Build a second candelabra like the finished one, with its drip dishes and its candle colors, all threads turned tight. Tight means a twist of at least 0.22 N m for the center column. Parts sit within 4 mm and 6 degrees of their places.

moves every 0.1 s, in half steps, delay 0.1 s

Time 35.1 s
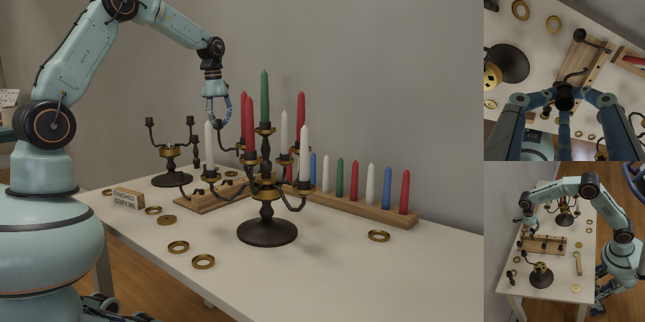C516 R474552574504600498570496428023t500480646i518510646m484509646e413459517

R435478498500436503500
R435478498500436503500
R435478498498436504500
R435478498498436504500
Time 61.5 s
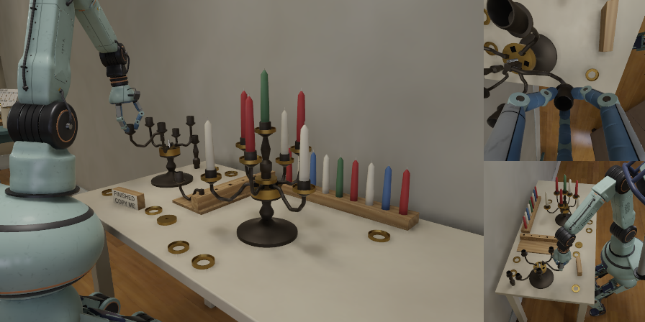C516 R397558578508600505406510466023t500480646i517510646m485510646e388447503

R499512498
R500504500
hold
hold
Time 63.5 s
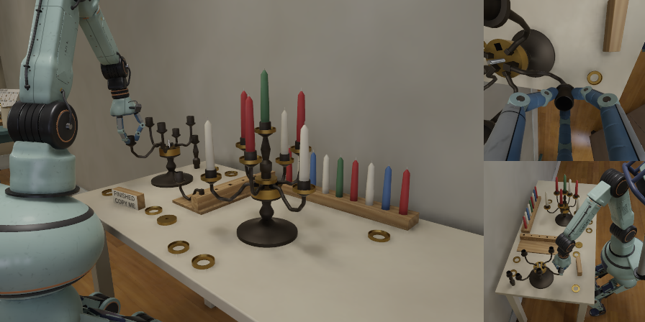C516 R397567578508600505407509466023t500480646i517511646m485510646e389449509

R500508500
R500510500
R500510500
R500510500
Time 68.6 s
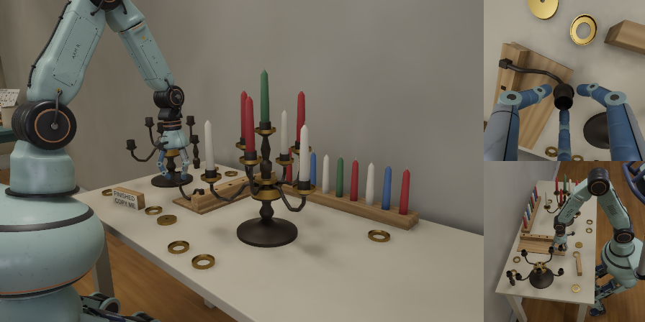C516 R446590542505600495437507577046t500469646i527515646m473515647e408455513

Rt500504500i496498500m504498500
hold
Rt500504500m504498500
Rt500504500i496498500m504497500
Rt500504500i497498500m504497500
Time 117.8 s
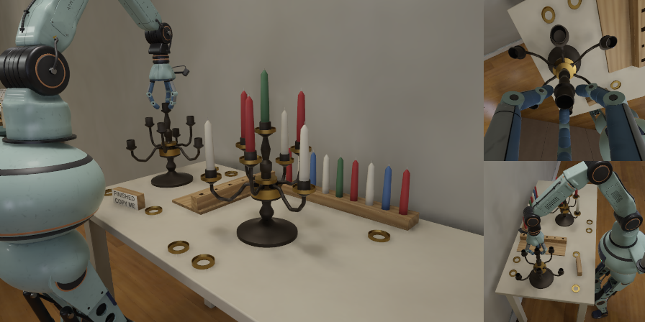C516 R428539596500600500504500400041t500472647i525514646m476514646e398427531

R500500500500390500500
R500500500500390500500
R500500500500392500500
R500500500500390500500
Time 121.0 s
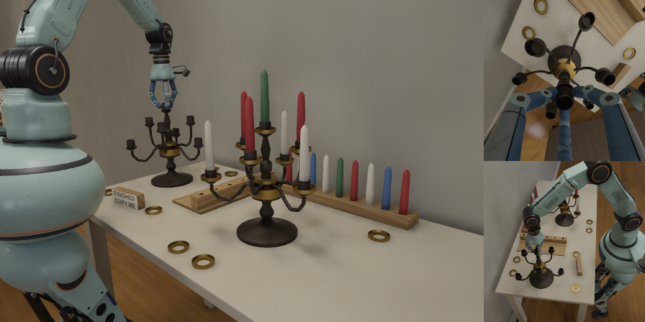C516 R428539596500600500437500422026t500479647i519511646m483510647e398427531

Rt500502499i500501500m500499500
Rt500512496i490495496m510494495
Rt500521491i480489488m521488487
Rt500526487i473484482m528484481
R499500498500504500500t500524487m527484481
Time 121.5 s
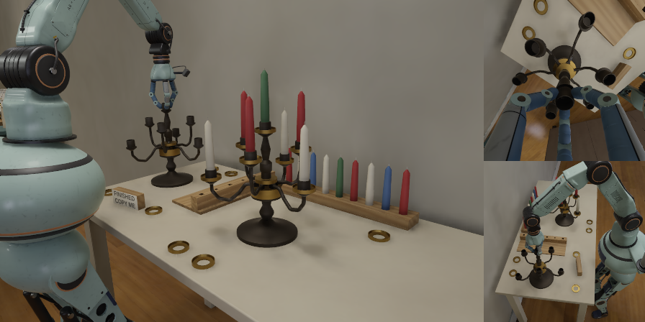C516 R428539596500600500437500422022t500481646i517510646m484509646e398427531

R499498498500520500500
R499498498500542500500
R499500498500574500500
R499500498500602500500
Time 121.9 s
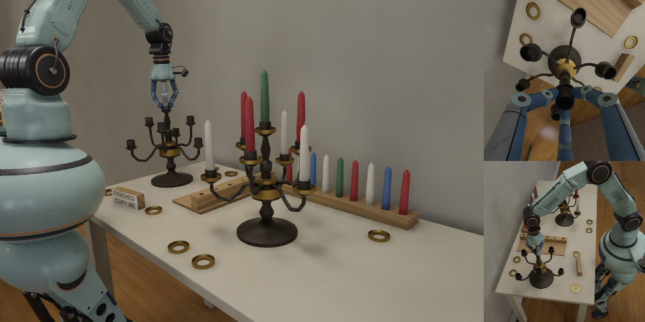C516 R428539596500600500416500446022t500481646i518510645m485510646e398427531

R499498498500612500500
R499498498500616500500
R498500497500616500500
R498500497500616500500
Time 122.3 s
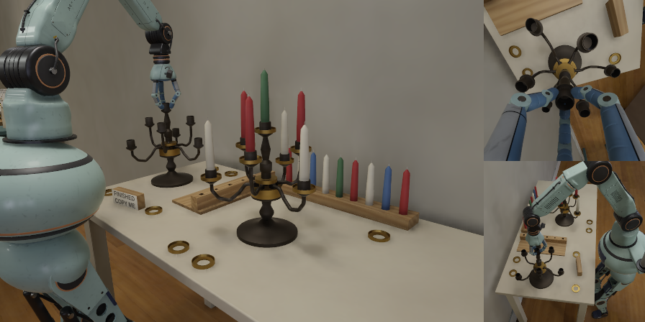C516 R428539596500600501404500528022t500481646i518510645m485510646e398427531

R498498497500616500500
R496498498500616500500
R496500498500614500500
R497500500501616502500
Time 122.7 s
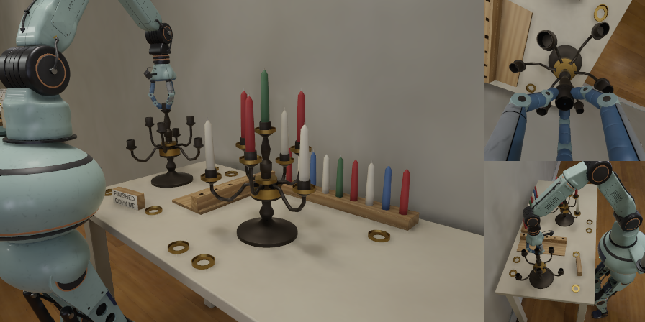C516 R429539596501600500458500591022t500481646i517510645m485509646e398427531

R497498500501618502500
R496498501500618500500
R496500501500618500500m526483481
R496498501502614499500
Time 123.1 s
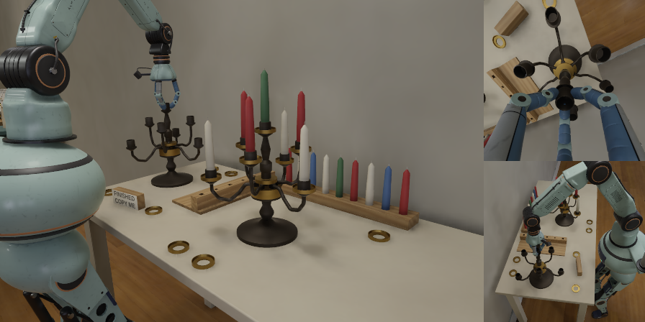C516 R429539595500600499542500591022t500482646i517510645m485509646e398427531

R496498501502616499500
R497500502503616500500
R497498502503618500500
R498498501502618499500
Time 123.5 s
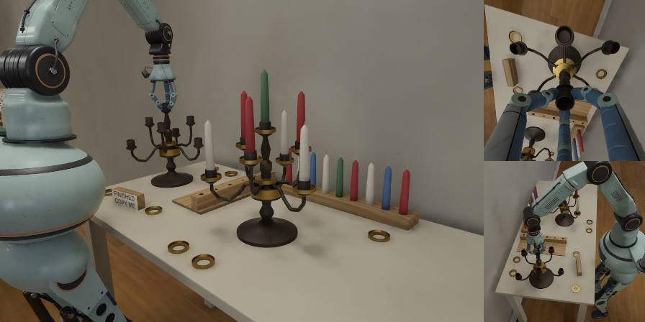C516 R428539595500600500596500526022t500482646i517510645m484510646e398427531

R498500501500616500500
R498498501500616500500
R498498501502614499500
R498500501502614499500
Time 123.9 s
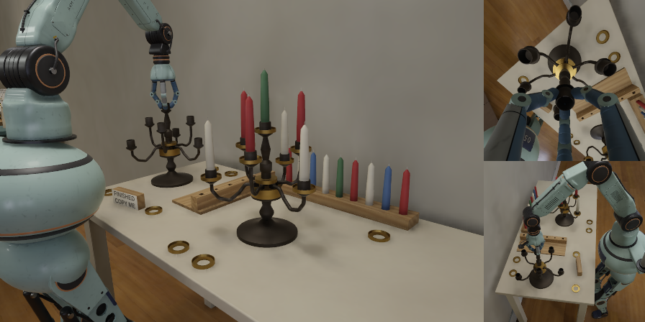C516 R428539595500600500583500444022t500482646i517510645m485510646e398427531

R498500501502616499500
R500498500500614500500
R500498500500614500500
R500500500500606500500
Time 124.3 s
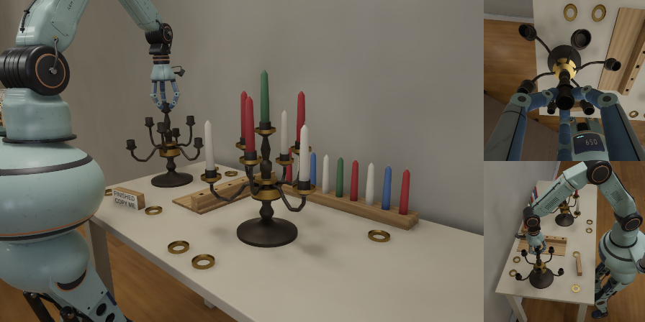C516 R428539596499600500521500402022t500482646i518510645m485510646e398427531

R500500500502568499500
hold
R500498500500504500500
hold
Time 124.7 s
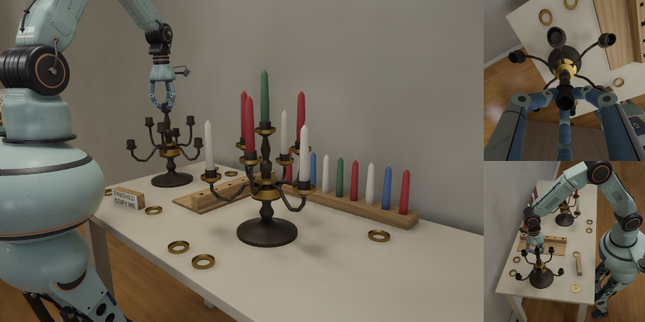C516 R428539596500600501481500402022t500482646i518510645m485510646e398427531

Rt500517492i480488488m520486487
Rt500506498i493496497m507495497
Rt500499500i501500500m499500500
Rt500497500i503501500m497502500
Rt500495500i504502500m496502500
Rt500492500i507504500m492504500
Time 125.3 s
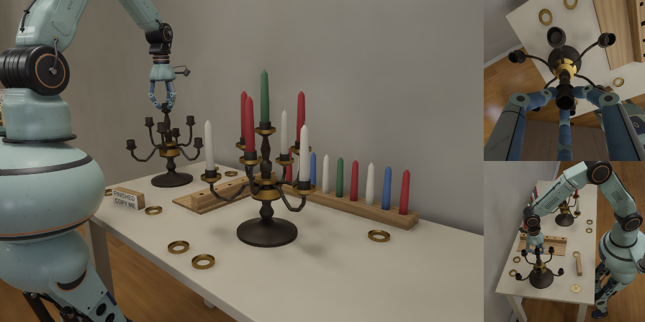C516 R428539596500600500481500402029t500478647i521511646m482511646e398427531

Ri505503501m494503500
Rt500496500i502502501
R500500500499492498500
R500500500499454498500i499500500
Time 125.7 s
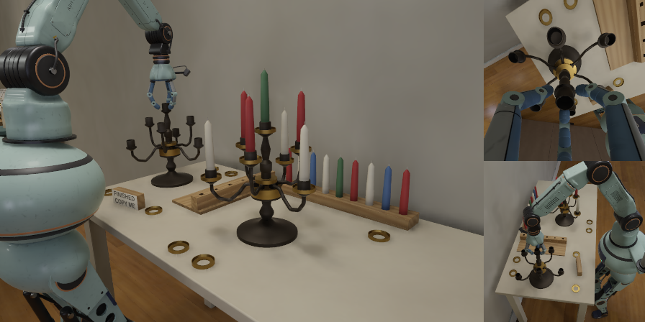C516 R428539596500600500483500401041t500472647i525514647m476514646e398427531

R502500499498414501500
R502500499498394501500
R500500500500390500500
R500500500500390500500
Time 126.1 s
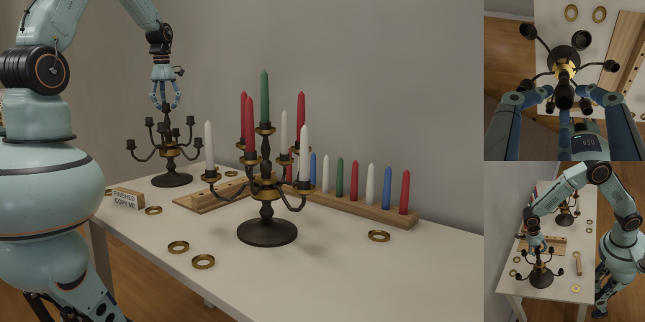C516 R428539596500600500552500415040t500472647i524514647m476514646e398427531

R500500500500390500500
R500500500498392501500
R500500500498390501500
R500500500500388500500
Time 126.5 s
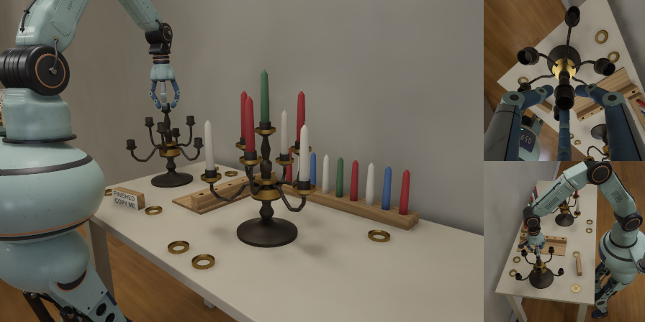C516 R428539596500600500598500482040t500472647i524514647m476514646e398427531

R500500500500390500500
R500500500498390501500
R500500500498390501500
R500500500500390500500
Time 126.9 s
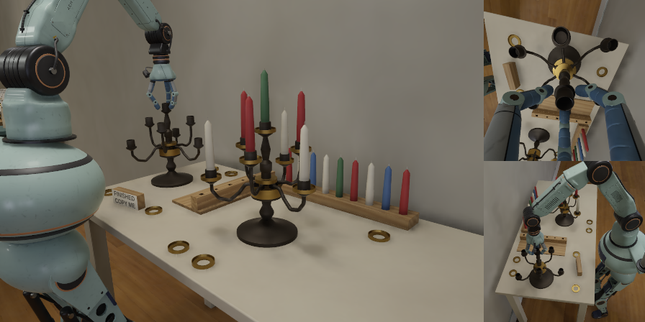C516 R428539596500600500580500560040t500472647i524514647m476514646e398427531

R500500500500390500500
R500500500498390501500
R500500500498392501500
R500500500500390500500
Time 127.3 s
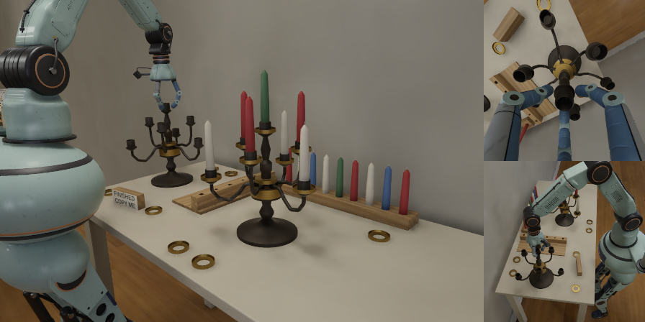C516 R428539596500600500511500599040t500472647i524514647m476514646e398427531

R500500500500388500500
R500500500500390500500
R500500500500392500500
R500500500499390498500
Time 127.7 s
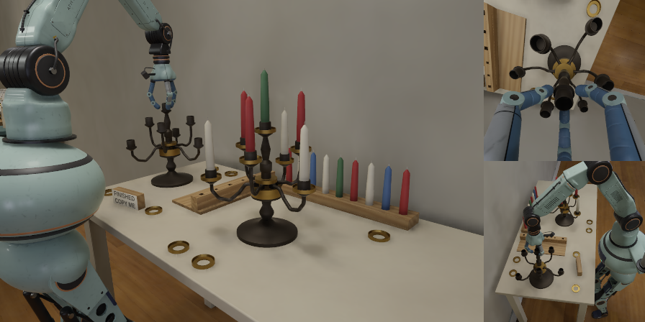C516 R428539596500600501434499575040t500472647i524514647m476514646e398427530

R500500500499390498500
R500500500498388501500
R500500500498390501500
R500500500500390500500
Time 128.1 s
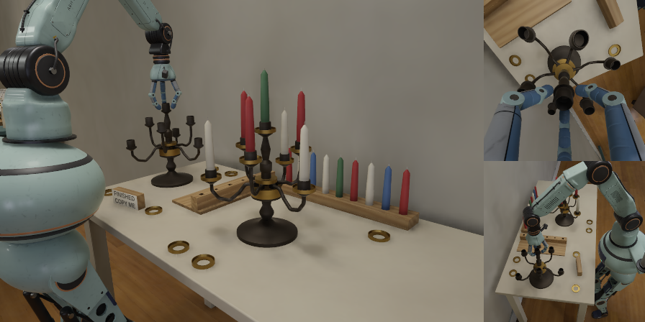C516 R428539596500600500400500502040t500472647i524514647m476514646e398427531

R500500500500390500500
R500500500500388500500
R500500500500398500500t500506500i496497500m504498500
R500500500500436500500
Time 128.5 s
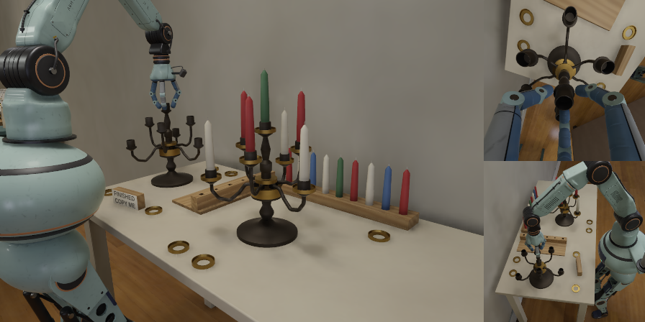C516 R428539596500600500430500429039t500473647i524514647m476514646e398427531

R500500500500478500500t500506500i496497500m504498500
Rt500506500i495498500m504497500
Rt500506500i495498500m504497500
Rt500501500i495498500
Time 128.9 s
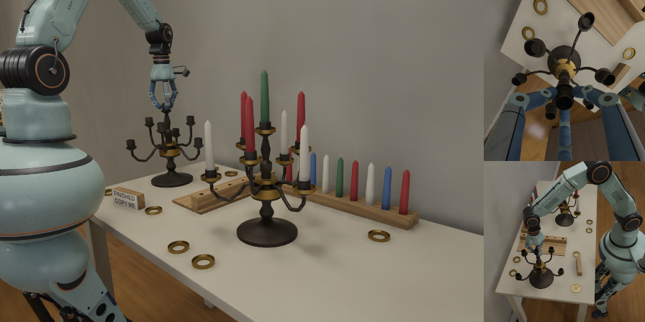C516 R428539596500600500437500422027t500479647i519511647m481511646e398427531

Ri499500500m504498500
Rt500507497i493496497m506497498
Rt500517492i483490490m516491491
Rt500524488i474485483m524486484
R500500500500502500500t500519491i479488487m519489488
R499500498500520500500
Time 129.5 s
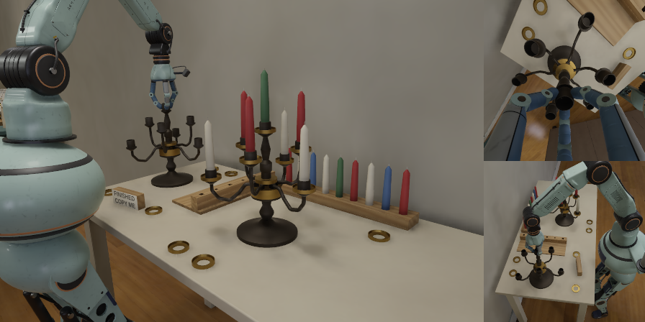C516 R428539596500600500437500423022t500481646i517510646m484510646e398427531

R499500498500542500500i480487488
R499500498500574500500t500519491i478487487m520487488
R499500498500600500500t500521489i475486484m522486485
R499500498500610500500t500523488i473485482m524484483
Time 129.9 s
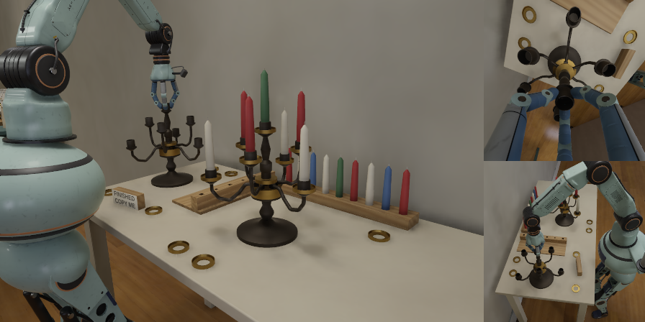C516 R428539596500600500411500455022t500481647i517510646m484510646e398427531

R499500498500614500500t500524487i472484481m526484482
R499500498500618500500
R499500498500616500500
R499500498500616500500
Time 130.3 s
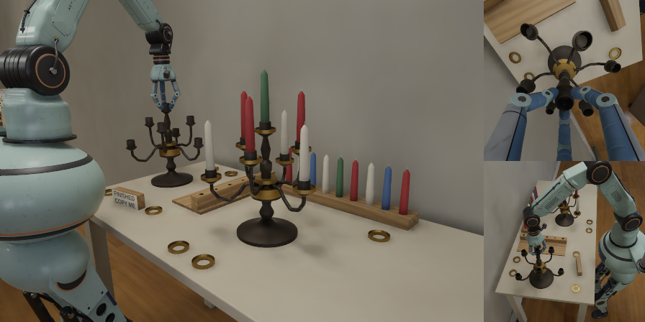C516 R428539596500600500408500538022t500481647i516510646m484509646e398427531

R499500498500614500500
R499500498502614499500
R497500500502614499500
R497500500501614502500
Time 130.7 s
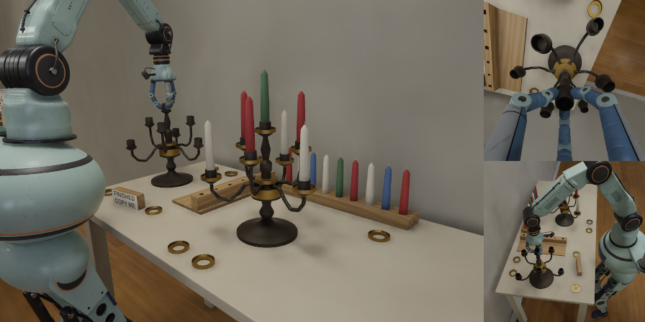C516 R428539596501600500469500595022t500482646i516510646m484510646e398427531

R500500500501616502500
R500500500500614500500
R498500501500614500500
R498500501502616499500
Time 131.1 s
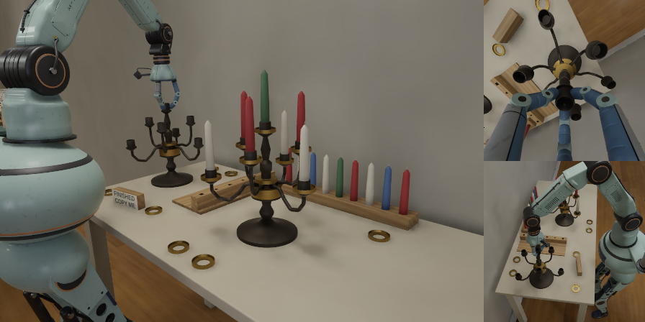C516 R428539595500600500553500585022t500482646i516510646m484510646e398428531

R500498500502614499500
R500498500502614499500
R500500500500614500500i473483481m526483481
R500500500500616500500
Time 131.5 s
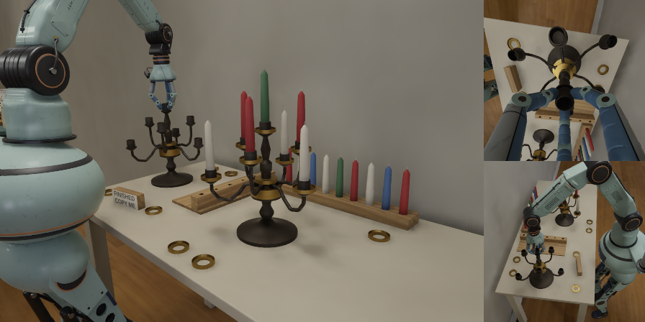C516 R428539596500600500599500516022t500482646i517510646m484510646e398427531

R500500500502616499500
R500500500502616499500
R500500500500614500500
R500500500500614500500
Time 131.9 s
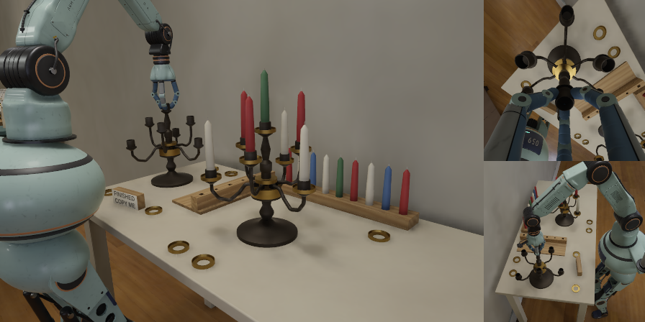C516 R428540596500600500576500435022t500481646i517510646m484510646e399428531

R500500500502614499500
R500500500502614499500
R500500500500606500500
R500500500500568500500
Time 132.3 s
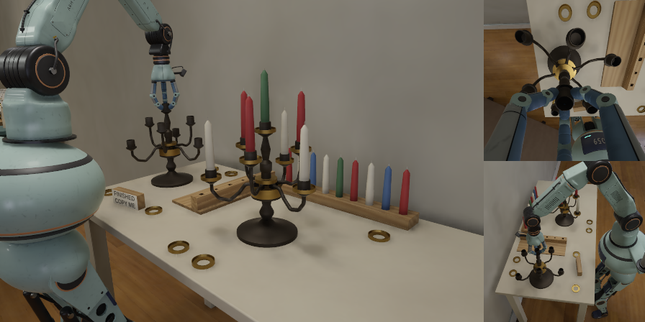C516 R428540596500600501501501400022t500481646i517510646m484510646e398427531

hold
R499498498499504498500t500522489i475485484m523484484
Rt500517492i480488489m518487489
R500500500498500501500t500519491i479487487m519486487
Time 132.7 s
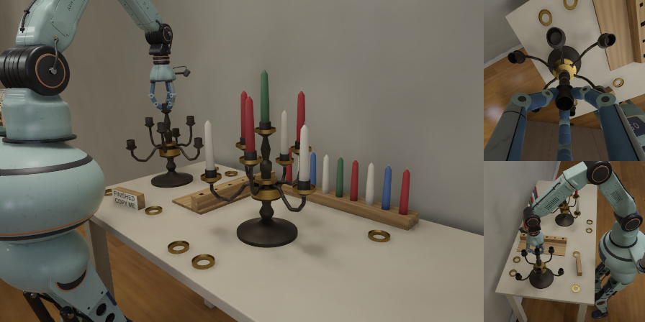C516 R428540596500600500481500402022t500481647i517510646m484509646e398427531

Rt500518491i480488488m518487488
hold
Rt500514494i485491492m514490492
Rt500505499i494497498m505496498
Rt500499500i501500500m499500500
Rt500497500i503501500m497501500
Rt500495499i504502499m496502499
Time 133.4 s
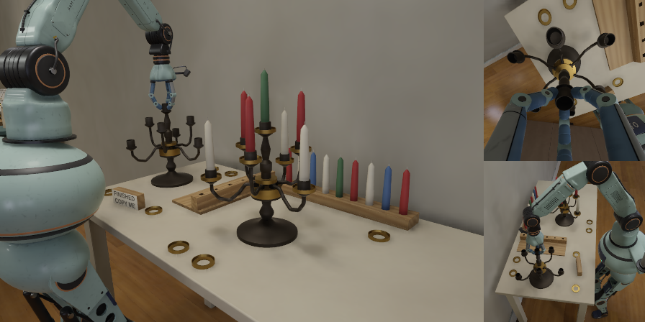C516 R428539596500600500481500402025t500479647i518510647m482510646e398428531

Rt500493499i506503500m494504500
Ri504503500m496503500
Rt500498500m497502501
R500500500500492500500
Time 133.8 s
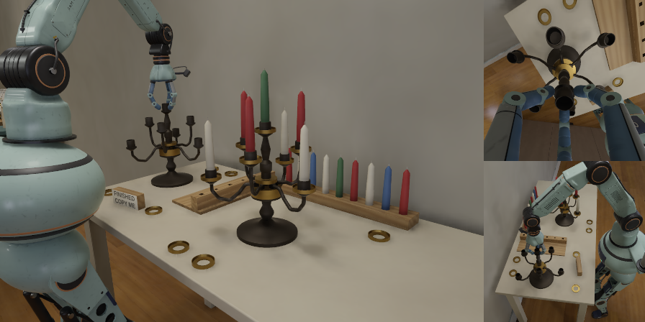C516 R428540596500600500481500402038t500472646i523513647m477513646e398428531

R500500500500454500500
R500500500500412500500
R500500500500394500500
R500500500500390500500
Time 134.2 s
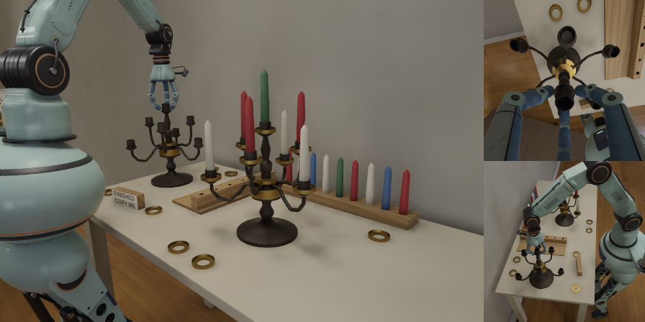C516 R428540596500600500524500403038t500473647i524514647m477514647e398428531

R500498500500390500500
R500498500498390501500
R500500500498390501500
R500502500500390500500
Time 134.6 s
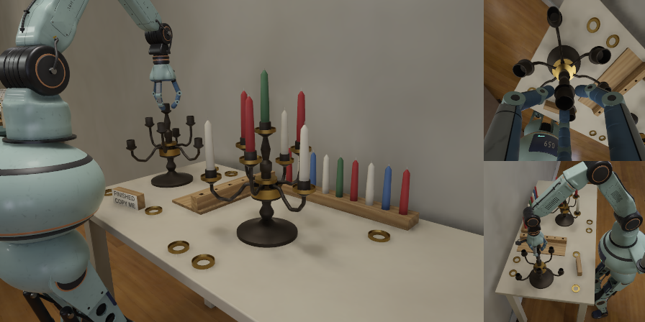C516 R428539596500600500588500453038t500473647i524514647m477514647e398427531

R500500500500390500500
R500500500498392501500
R500500500498390501500
R500500500500390500500
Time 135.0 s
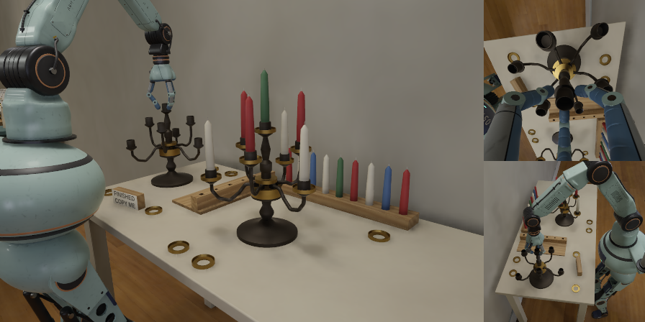C516 R428539596500600500595500532038t500473647i524514647m477514647e398427531

R500500500500390500500
R500500500498390501500
R500500500498390501500
R500500500500388500500
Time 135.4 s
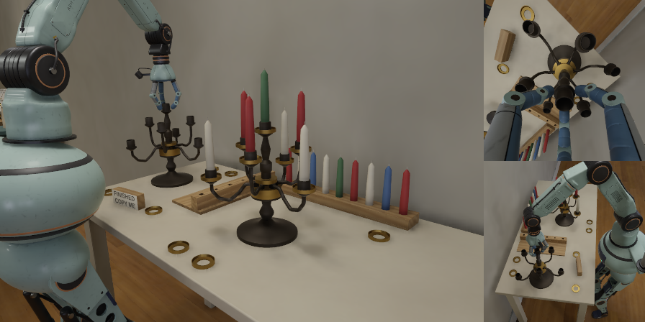C516 R428539596500600500541500591038t500473647i524514647m477514647e398427531

R500500500500390500500
R500500500500390500500
R500500500500390500500
R500500500499388498500
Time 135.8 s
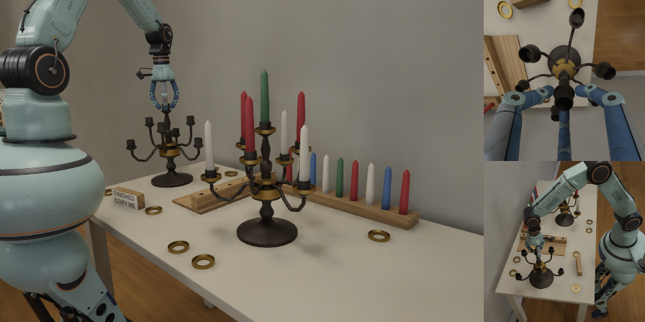C516 R428539596500600501459499591038t500473647i524514647m477514647e398427531

R500500500499392498500
R500500500498390501500
R500500500498390501500
R500500500500392500500
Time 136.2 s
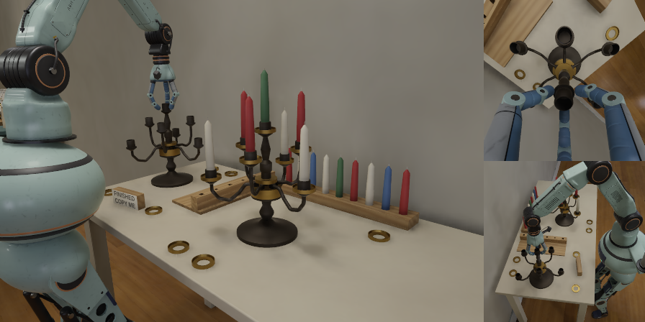C516 R428539596500600500405500533038t500473647i524514647m477514647e398427531

R500500500500390500500
R500500500500390500500
R500500500500390500500
R500500500500398500500t500505500i496497500m504497500
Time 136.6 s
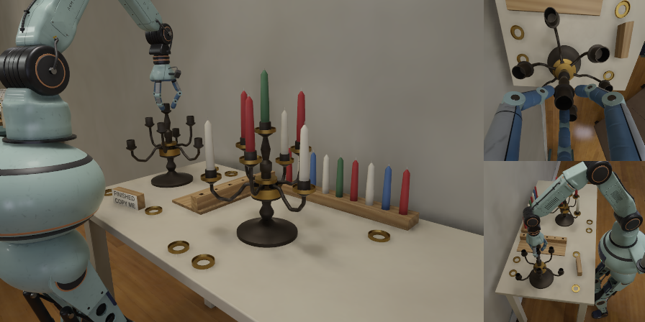C516 R428539596500600500413500451038t500473647i524514647m477514647e398427531

R500500500500438500500
R500500500500478500500t500505500i496497500m505497500
Rt500505500i495498500m505497500
Rt500505500i495498500m505498500
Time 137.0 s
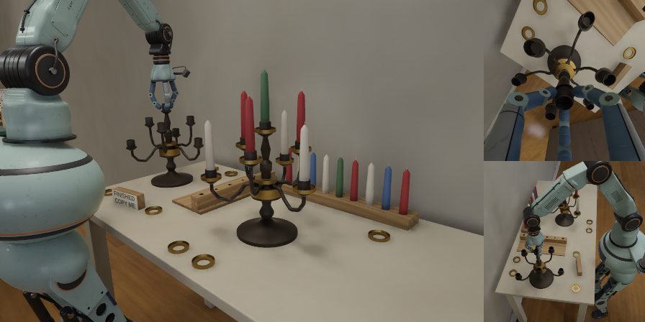C516 R428539596500600500438500422029t500478647i520511647m481511647e398427531

Rt500499500i495498500m505497500
Rt500505498i494497497m506497497
Rt500514493i484490490m517490490
Rt500523488i475485483m526485482
Rt500525487i472484481m528484480
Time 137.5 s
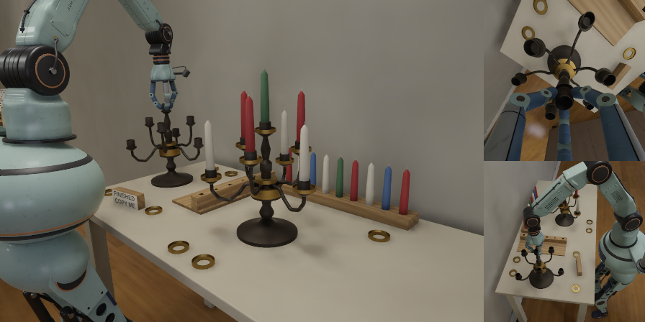C516 R428540596500600500437500422023t500480646i517510646m484509646e398427531

R500498500500504500500t500524487
R500498500500520500500
R500498500500542500500t500523488
R502498499500574500500
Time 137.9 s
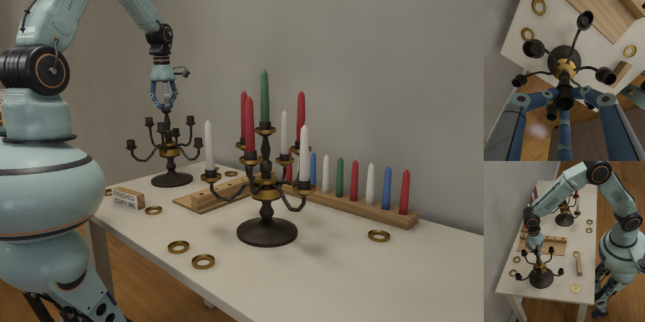C516 R428540596500600500429500429022t500481646i517510646m484509646e399428531

R502498499500600500500
R499498498500612500500
R499498498500616500500
R499498498500614500500
